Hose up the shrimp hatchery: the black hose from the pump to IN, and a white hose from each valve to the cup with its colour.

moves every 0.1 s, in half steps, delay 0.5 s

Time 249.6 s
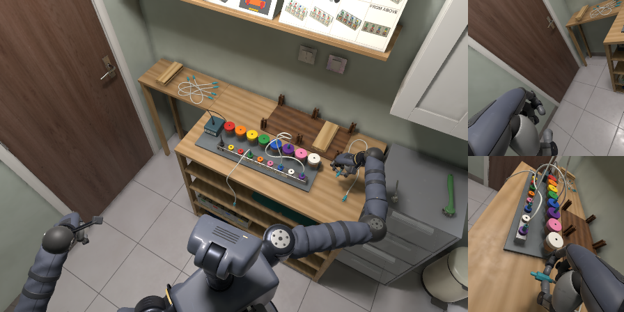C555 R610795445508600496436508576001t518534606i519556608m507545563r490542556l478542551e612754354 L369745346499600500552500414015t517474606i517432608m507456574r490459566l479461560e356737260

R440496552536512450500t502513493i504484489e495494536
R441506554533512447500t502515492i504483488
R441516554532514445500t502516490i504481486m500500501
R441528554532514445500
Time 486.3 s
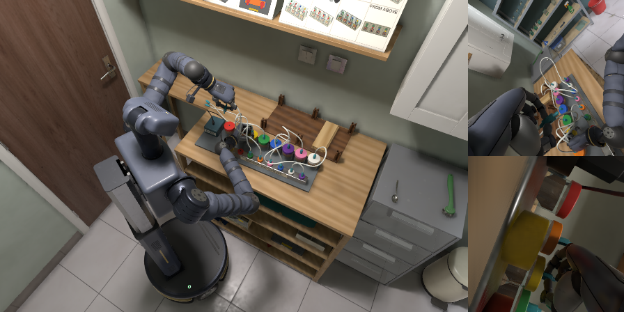C555 R517810509595523520482489598000t514538604i518559609m507545563r490543556l478542551e508804403 L485731476509597524405500533002t519466607i520443607m507455563r490456556l478458551e423719536

R499500498t500498500i500502499
R488496489499498498500t500497500i500502499
R476492476497496497500t500495500i499505499m500500501r500500501l500500501
R464490462497492497500t501491502i499507498m500499505r500498503l501498503
R460488453497488497500t502493502i499505497m500500506r500497504l501497504
R457486453497484497500t503496501i500503499m500500506r500497505l500499504e518498462
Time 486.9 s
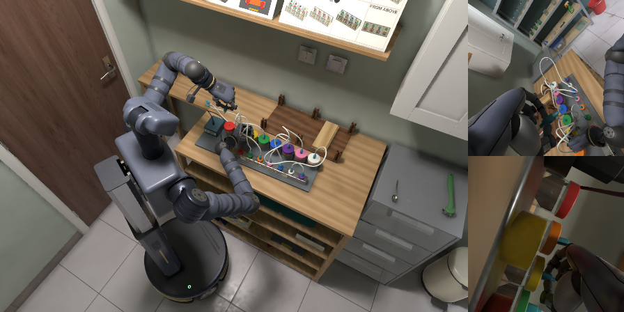C555 R517810509595524521482488598002t514536604i518561609m507545563r490543556l478542551e508804403 L485731476508597524406500533002t519466607i520443607m507455563r490456556l478458551e423719536

R458486454496482495500i500499500m500500506r500499506l500499503e521494465
R458486457495480494500t501499500m500499505r500501504e523492461
R458486457495476494500r500501503l501500502
R460486453496470495500l501500502
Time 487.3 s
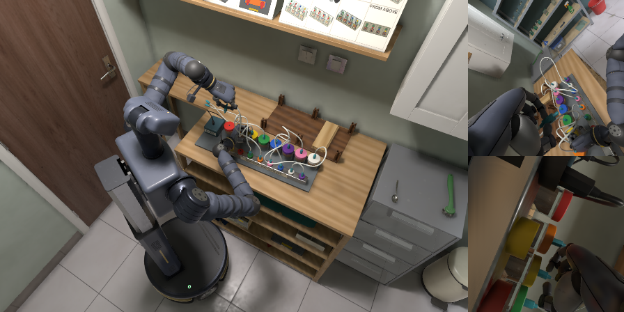C555 R510808502594523526475490596014t515527606i517569608m507544567r490541559l478540554e509805397 L485731476509597524405500533002t519466607i520443607m507455563r490456556l478458551e423719536

R464490449499466496500
R477494452502466496500l500500502
R487500459502466496500
R495502471499470496500
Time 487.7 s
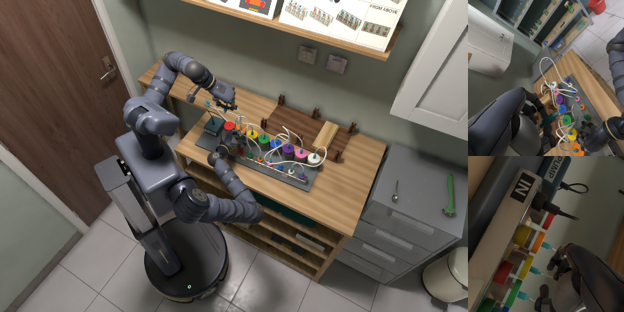C555 R501805495590520538463494593015t517526606i517568608m507544573r490540565l478539557e514803389 L485731477508597524406500533002t519466607i520443607m507455563r490456556l478458551e423719536

R499502483499476496500
R501502492499486498500
R500502497499494498500
hold
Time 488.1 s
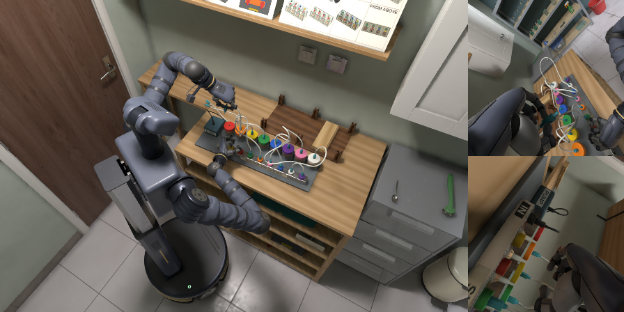C555 R494803485579518559441496581015t517526606i517568608m507543574r490540566l478539559e521798373 L485731476509597524405500533002t519466607i520443607m507455563r490456556l478458551e423719536

hold
R505494481495492504500t501503500i500497500e518470478
R512490457489484509500t501505499i501496499l501500499e532438451
R525482436481480515500t500502500i500498500l501500500
